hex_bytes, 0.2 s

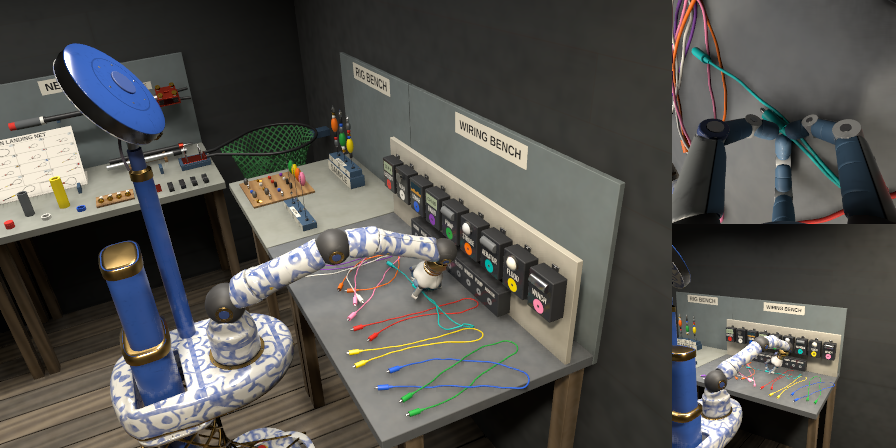R 153 1104 1503, -25 85 47, 40 53 -74, 7, tips 0 -15 131, 10 5 133, -8 4 133. Base. Camera 1930, -5 49 87, 99 10 0

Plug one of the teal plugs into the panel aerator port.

800800800800800800FFF8008008007F47F47FA800800800800800800
